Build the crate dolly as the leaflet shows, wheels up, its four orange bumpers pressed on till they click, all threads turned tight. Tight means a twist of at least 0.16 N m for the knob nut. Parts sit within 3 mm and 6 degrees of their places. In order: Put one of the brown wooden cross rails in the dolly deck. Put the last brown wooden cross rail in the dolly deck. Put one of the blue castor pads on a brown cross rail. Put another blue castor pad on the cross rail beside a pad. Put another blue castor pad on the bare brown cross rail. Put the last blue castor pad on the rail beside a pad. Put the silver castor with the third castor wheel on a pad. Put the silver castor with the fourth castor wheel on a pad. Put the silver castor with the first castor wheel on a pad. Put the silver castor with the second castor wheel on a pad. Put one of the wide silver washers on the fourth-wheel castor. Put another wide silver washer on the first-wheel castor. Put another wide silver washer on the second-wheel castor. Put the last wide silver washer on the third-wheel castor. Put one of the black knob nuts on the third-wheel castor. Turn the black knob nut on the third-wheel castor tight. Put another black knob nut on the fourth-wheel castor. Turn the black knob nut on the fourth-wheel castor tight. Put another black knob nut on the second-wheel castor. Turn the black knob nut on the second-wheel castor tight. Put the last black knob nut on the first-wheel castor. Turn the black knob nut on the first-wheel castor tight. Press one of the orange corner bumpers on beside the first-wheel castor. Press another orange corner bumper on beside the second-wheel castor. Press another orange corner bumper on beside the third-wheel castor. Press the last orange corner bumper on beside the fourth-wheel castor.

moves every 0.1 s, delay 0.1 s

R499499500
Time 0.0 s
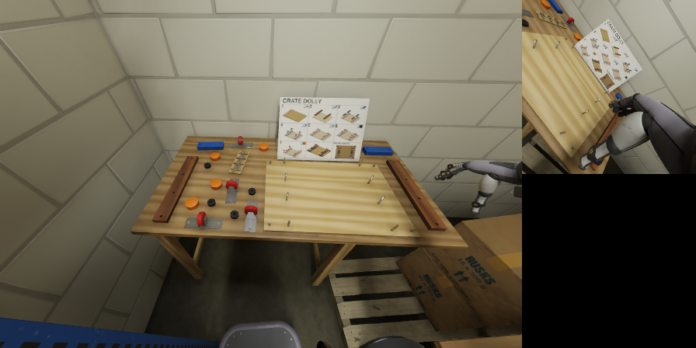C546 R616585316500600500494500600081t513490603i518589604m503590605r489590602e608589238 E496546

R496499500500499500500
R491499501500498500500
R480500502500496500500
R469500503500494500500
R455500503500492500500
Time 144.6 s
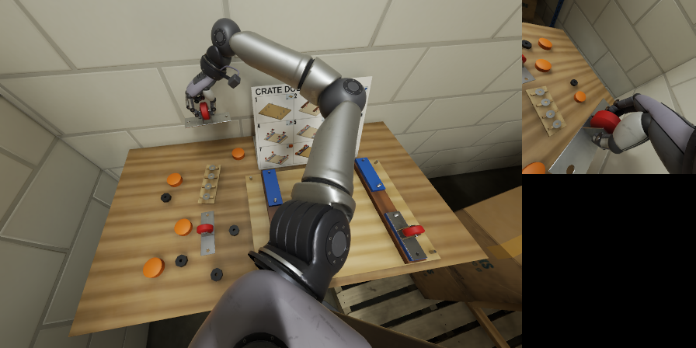C558 R457589360500600500403500476023t513519604i520555605m505555605r492535547e542560332 E446557

B499500497
B499501490
B498502478
B498504466
B497505456
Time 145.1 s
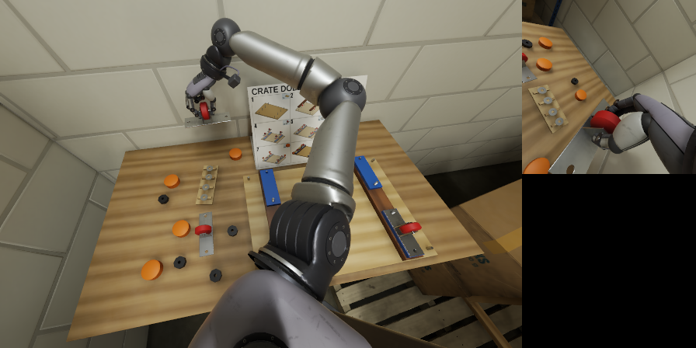C558 R457589360500600500403500476023t513519604i520555605m505555605r492535547e542560332 E446557

B496505446
B495506437
B495507430
B494508426
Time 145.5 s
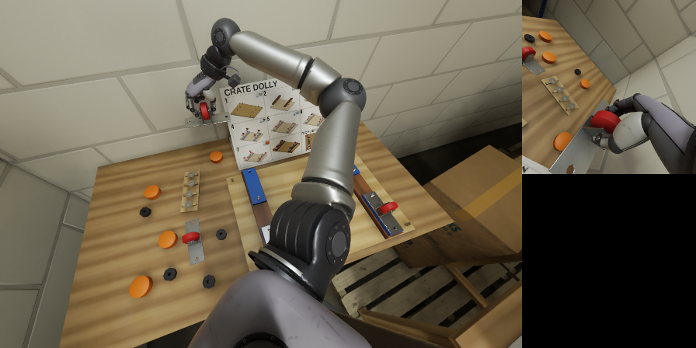C558 R457589360500600500403500476023t513519604i520555605m505555605r492535547e542560332 E446557

B494508422
B494508420
B495508419
B495508421
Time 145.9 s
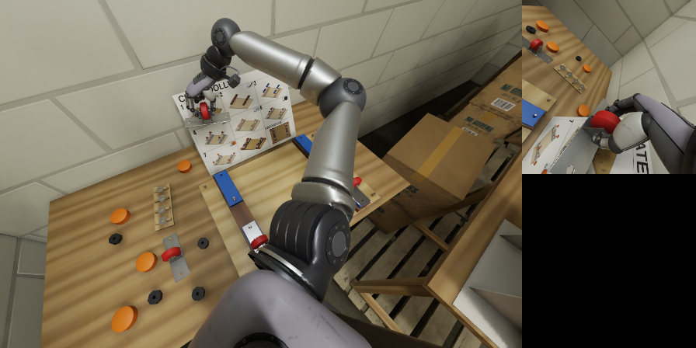C558 R457589360500600500403500476023t513519604i520555605m505555605r492535547e542560332 E446557

B495507425
B495507431
B495506437
B496505445
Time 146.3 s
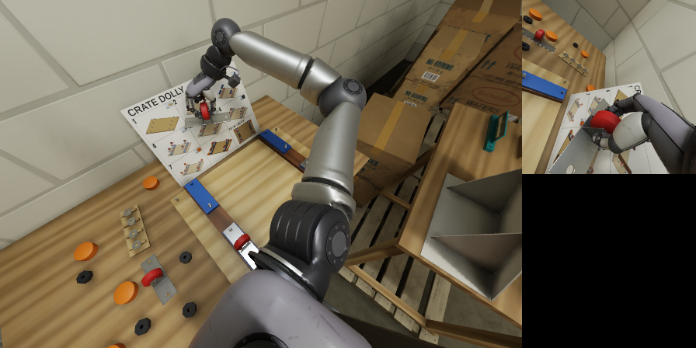C558 R457589360500600500403500476023t513519604i520555605m505555605r492535547e542560332 E446557

B496504455
R499499499 B497504466
B498502477
B500501488
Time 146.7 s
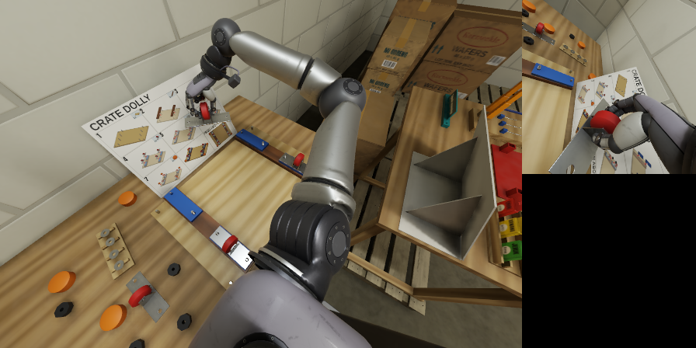C558 R457589360500600500403500476023t513519604i520555605m505555605r492535547e542560332 E446557

hold
hold
hold
hold
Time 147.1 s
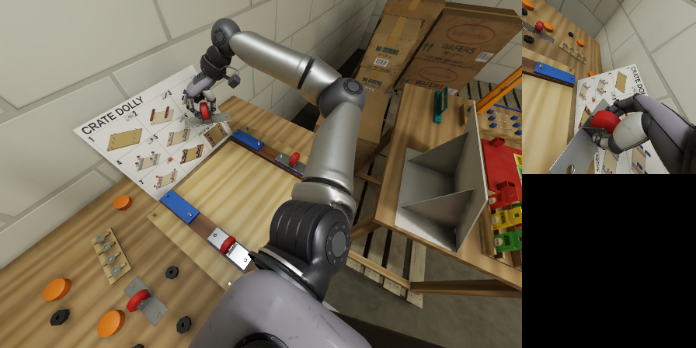C558 R457589360500600500403500476023t513519604i520555605m505555605r492535547e542560332 E446557

hold
hold
R503502501500503500500
R507507504500506500500
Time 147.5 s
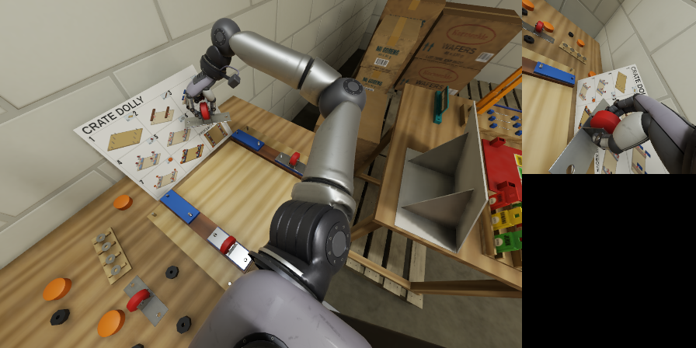C558 R457589360500600500403500477023t513519604i520555605m505555605r492535547e542560332 E446557

R514516511500513500500
R522525517500519500500t502514497i499494499r500501500
R531533524500527500500
R537538529500533500500
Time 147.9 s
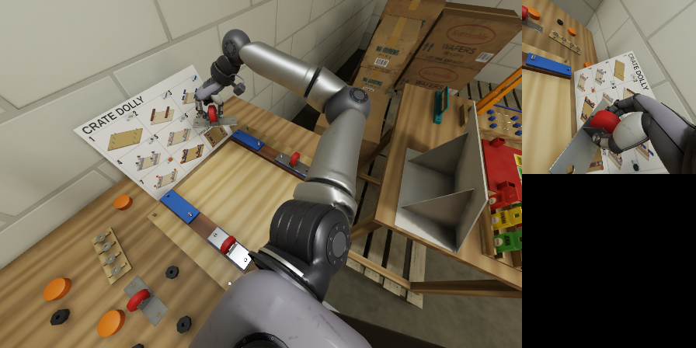C558 R463595364500600500400500493023t513520604i520556605m505556605r492536547e546564331 E446557

R541540532501536500500
R541541533501537500500
R537542530501533500500
R531541525500528500500
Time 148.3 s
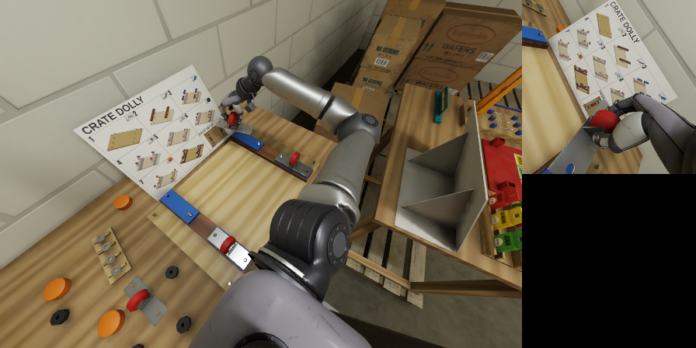C558 R476610376500600500406500535023t513520605i520556606m505556605r492536547e556577326 E446557

R522538517500520500500
R514533511500513499500
R507525505500507499500
R503516502
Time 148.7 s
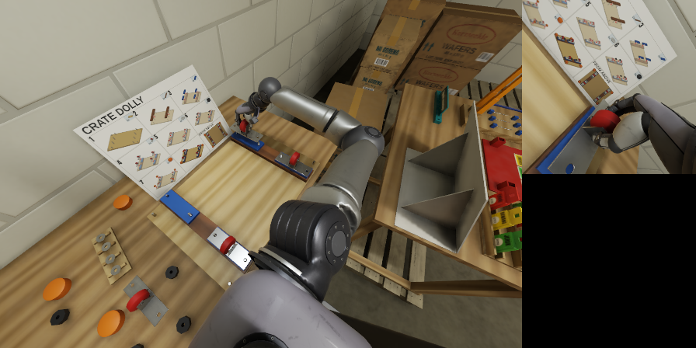C558 R484623382500600500417500556023t513520605i520556606m505556605r492536547e561583322 E446557

R501508499
hold
hold
R499499499
hold
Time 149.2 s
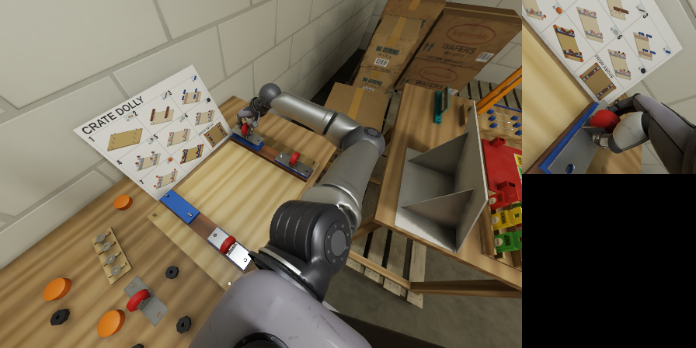C558 R485627382500600500418500557023t513520605i520556606m505556605r492536547e561584322 E446557

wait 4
R499498499t500513497i500493498
hold
hold
hold
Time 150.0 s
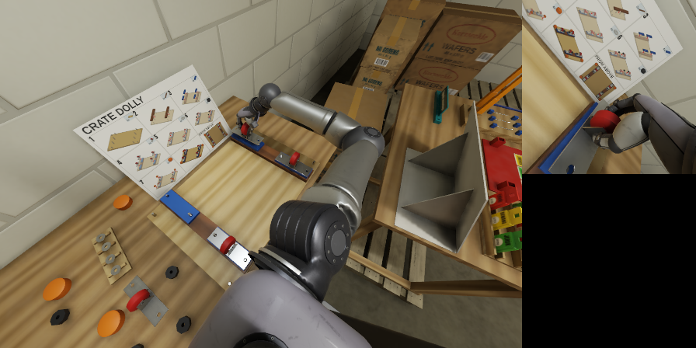C558 R485627382500600500418500557023t513520604i521556606m505556605r492536547e561583322 E446557

R499499500501499501500
R499501500501498501500
R499503499
R499504499
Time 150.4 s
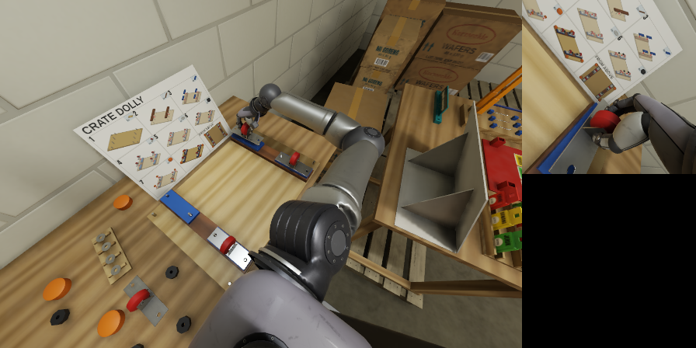C558 R484627382499600500417499556023t513520604i521555606m505556605r492536547e561584322 E446557

R499505499
R500505499
R500505499
R500505499
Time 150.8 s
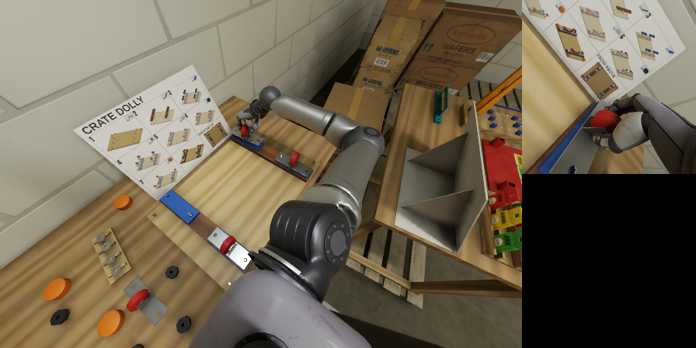C558 R484629382499600500417499556023t512520604i521556606m505556606r492536547e561584322 E446557

R500506499
R499506498
R499507498
R499509498t503512497
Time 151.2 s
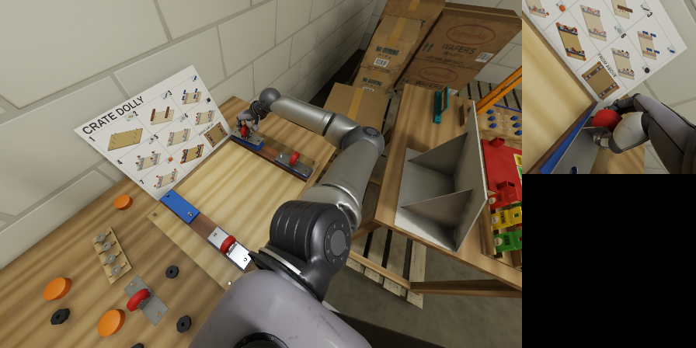C557 R484630383499600501417499556023t512520604i521556606m505556606r492536547e561584323 E446557

R499510498
R500511499
R501509501
R502507502
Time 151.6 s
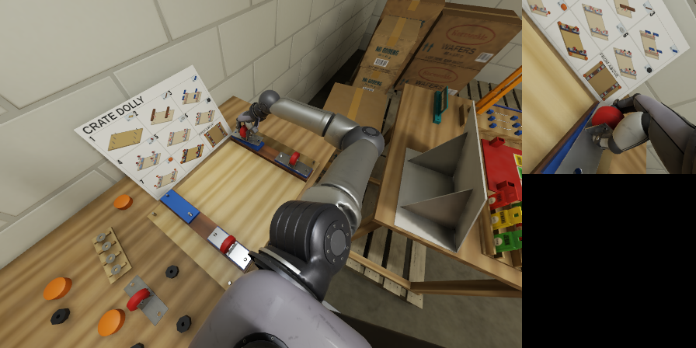C557 R484631382499600501417499556023t513520604i521555605m505556605r492536547e561583323 E446557

R503506503
hold
hold
R501505500
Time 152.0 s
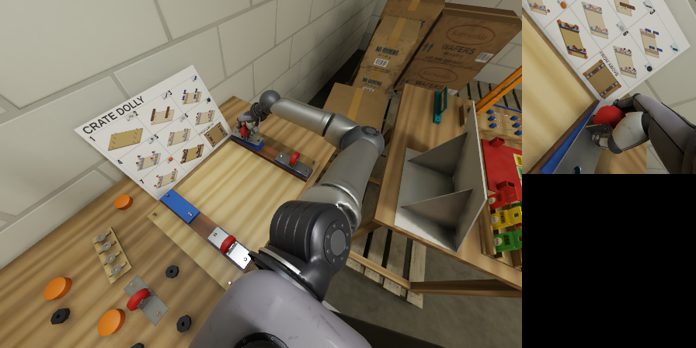C557 R484632383499600501417499555023t515520604i521555605m505556605r492536547e561583323 E446557

R500505499
hold
R500504499t499513497
R500504499
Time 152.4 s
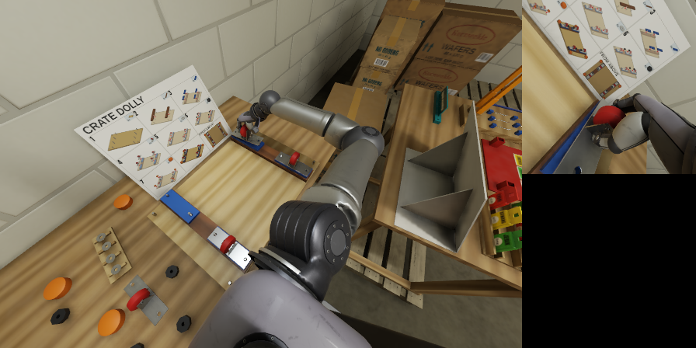C557 R484632383499600501417499556023t514520604i521555605m505556605r492536547e561583323 E446557

hold
hold
hold
R500505499499500499500
R499505499499500498500
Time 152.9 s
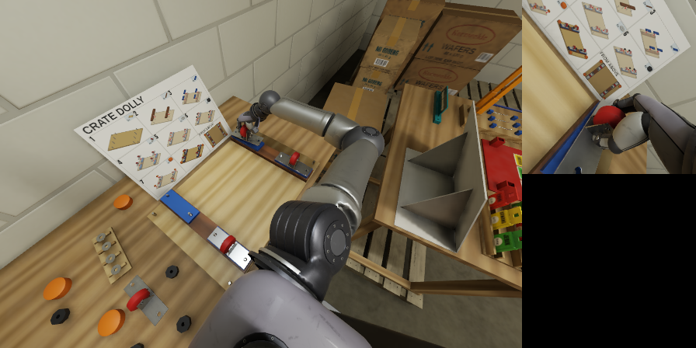C557 R484632383499600501417499556023t514520604i521555605m505556605r492536547e561583323 E446557

R499506498
hold
R501506500
R502506502
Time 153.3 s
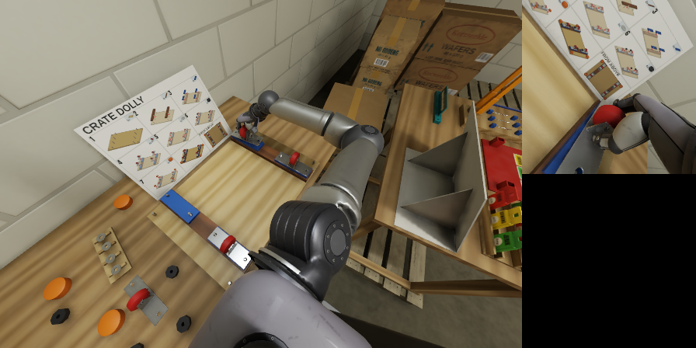C557 R484632382500600500417500556023t513520604i521555605m505556605r492536547e560583323 E446557

R503506503
R502507502
hold
R500508500
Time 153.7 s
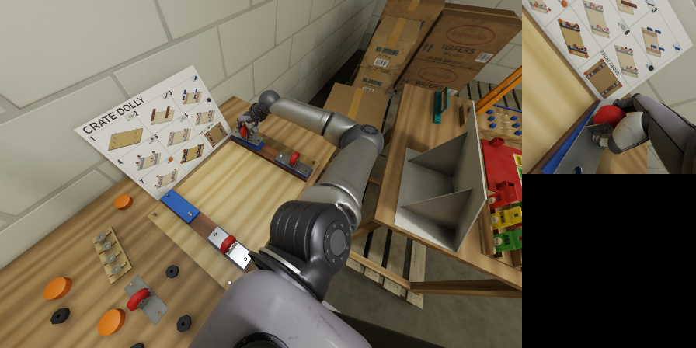C557 R484632383500600500417500556023t514520604i521555605m505556605r492536547e560583324 E446557

R500508499
R500509499
hold
hold
hold
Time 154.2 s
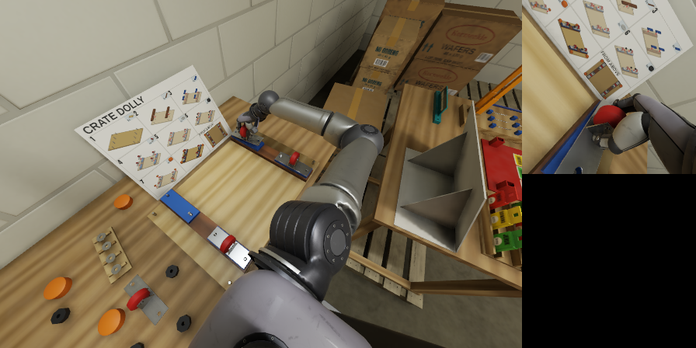C557 R484632383500600500417500556023t513520604i521555605m505556605r492536547e560583324 E446557

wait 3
R501506500
R501502500499500500500
R501498500
R500495500
R500492500
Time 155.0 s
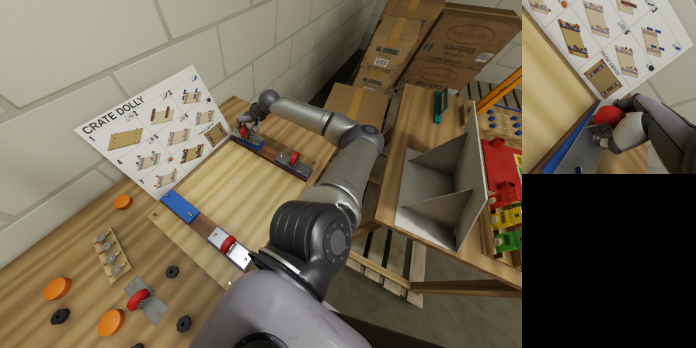C558 R484632383500600499417501556023t513520604i521555605m505556605r492536547e561583323 E446557

R499489499
R499491498
hold
hold
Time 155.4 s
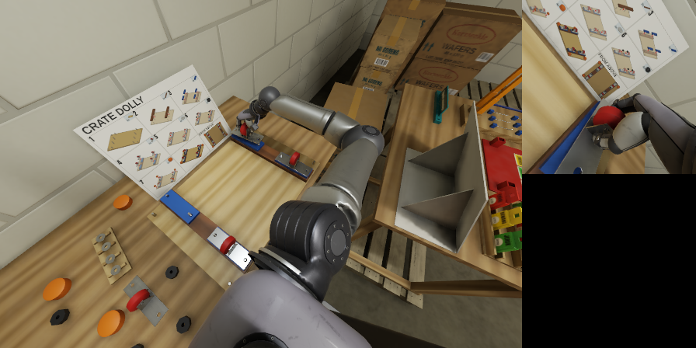C558 R484629382500600499417501556024t513520604i521555605m505556605r492536547e561583323 E446557

hold
hold
R499499498500502500500
R499499496500504500500
R499499496500505500500
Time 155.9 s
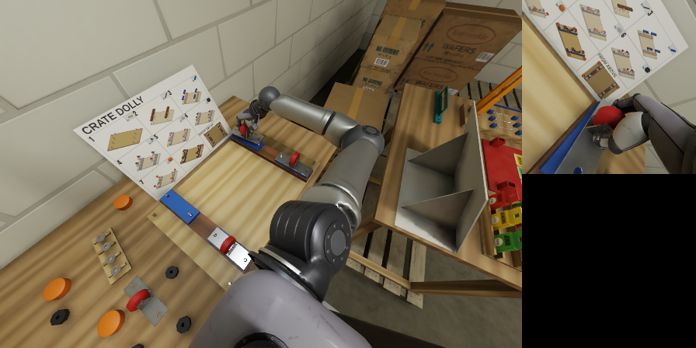C558 R484629382500600499418501557024t513520604i521555605m505556605r492536547e561583323 E446557

R499499497
R499500498
R499502499
R499504499
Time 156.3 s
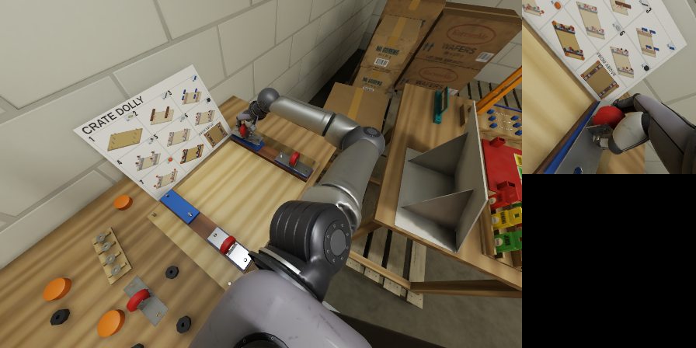C558 R484630381500600499420501560024t513520604i521555605m505556605r492536547e561583322 E446557

R499504499
R500504499
R500504499
R500504498
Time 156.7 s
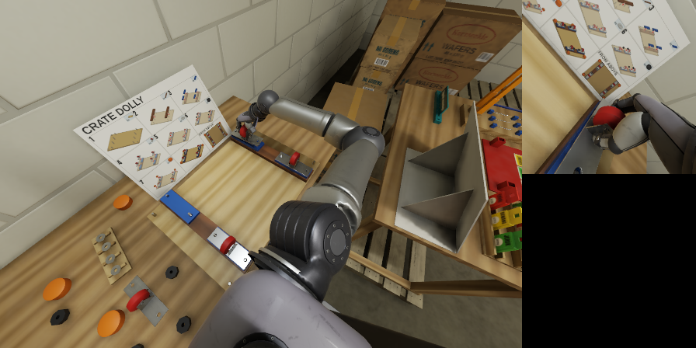C558 R484631381500600499420501560024t513520604i521555605m505556605r492536547e561583322 E446557

R499504498
R498504497
R498505498
R499505499
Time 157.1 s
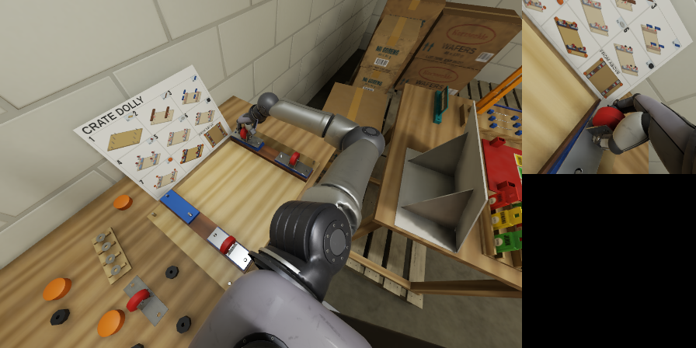C558 R484633381500600500420500560023t512519604i521555605m505556605r492536547e561583322 E446557

R500503500
R501502501
R502502502
Rt503514497m500495499
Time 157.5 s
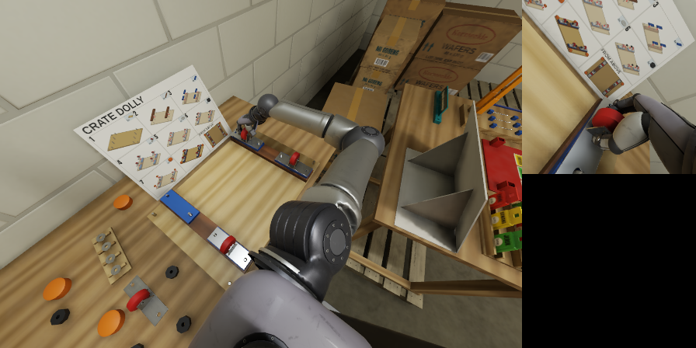C558 R484634381500600500420500559023t512519604i521554605m505555605r492536547e561583323 E446557

hold
R500501500
R499501499
hold
R499500499
hold
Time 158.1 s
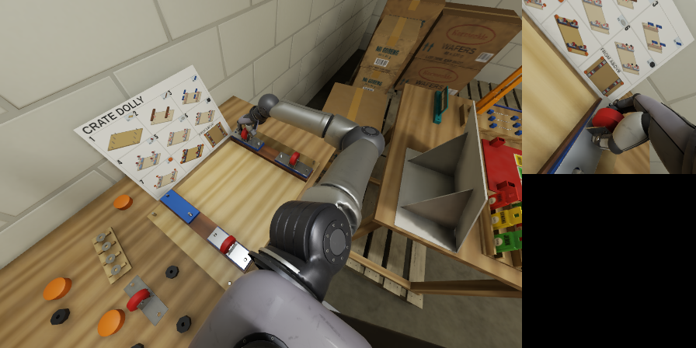C558 R484634382500600500420500559023t513519604i521554605m506555605r492536547e561583323 E446557

hold
R499501499
R498501498
R498501497
R498502497
hold
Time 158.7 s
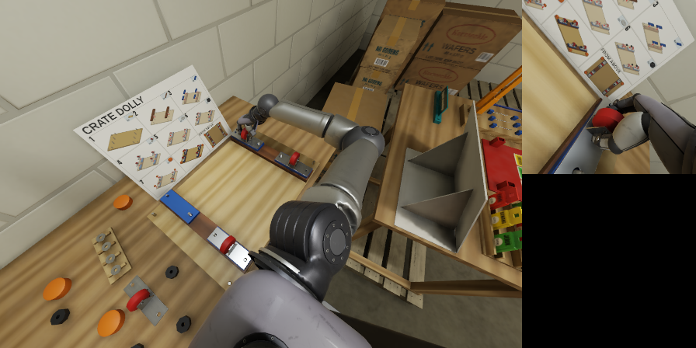C558 R484634381500600500420500559023t513519604i521554605m505555605r492536547e561583323 E446557

R500503499500500499500
R501503502
R502503502
hold
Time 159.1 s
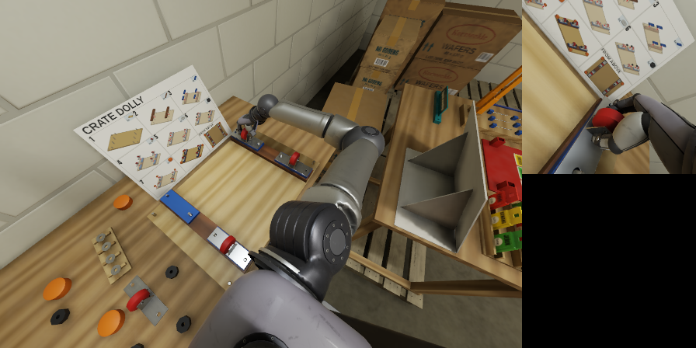C557 R484634382500600500419500559023t513519604i521554605m506555605r492536547e561583323 E446557

hold
R499503499
hold
hold
hold
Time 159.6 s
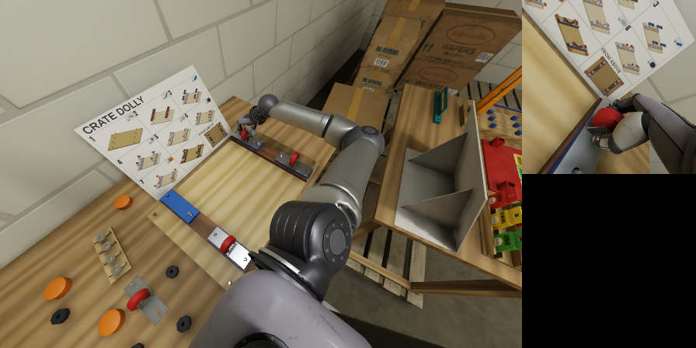C557 R484634382500600500419500559023t513518604i521554605m506555605r492536547e561583323 E446557

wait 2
R500501500499501500500
R500500500497501501500
R501500501496502502500
R501500502495502503500
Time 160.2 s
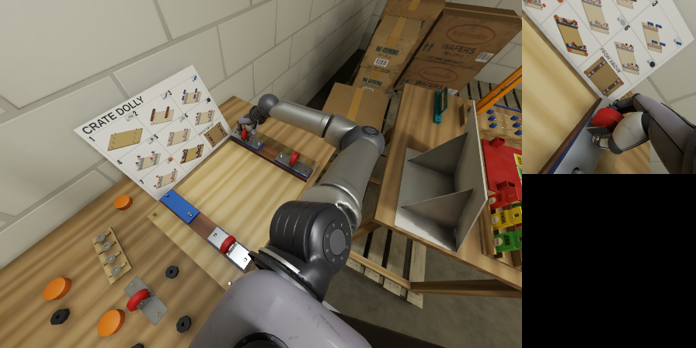C558 R484634382499600498420500560024t513519604i521554605m506555605r492536547e561583323 E446557

R502500502495502503500
R502500503495502503500t503515496i498495499m499496499
R502501502495502503500
R501500502496502503500
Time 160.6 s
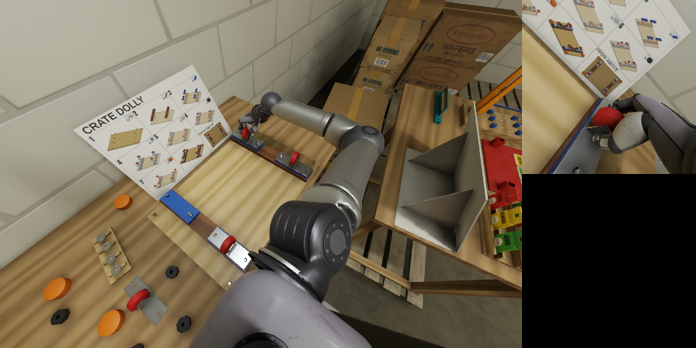C558 R485634382495600492421501562024t514519604i520555606m505556605r492536547e561583323 E446557

hold
R500498500499501501500
hold
hold
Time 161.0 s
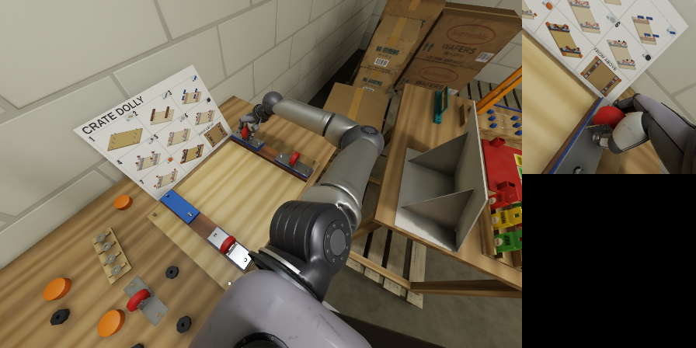C558 R485634383493599490422501563023t514520604i520556606m505556606r492536547e561583323 E446557

Rt501513497i499492498m500494498
hold
hold
hold
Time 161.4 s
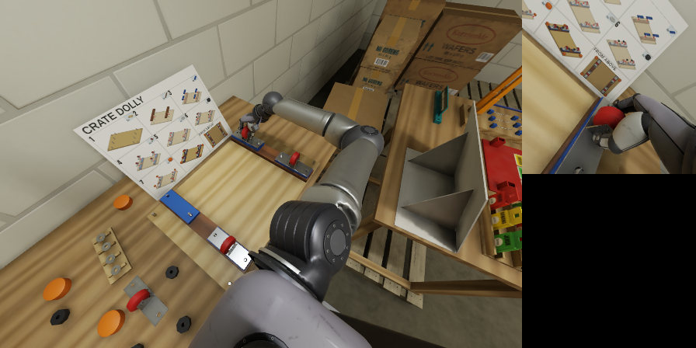C558 R485634383493599489422501563023t513520604i520555606m505556606r492536547e561583323 E446557

hold
R499499499
R499500498501500501500
R499502498
R499502498501500501500
R500502499501500501500
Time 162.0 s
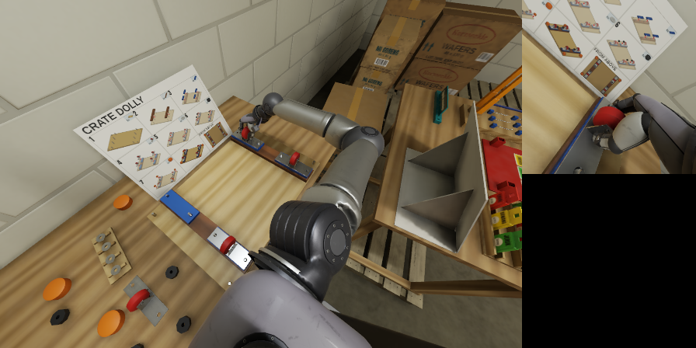C558 R485635382492599490422500563023t513520604i520555606m505556606r492536547e561583322 E446557

R501501500
R501501501
R501501501
hold
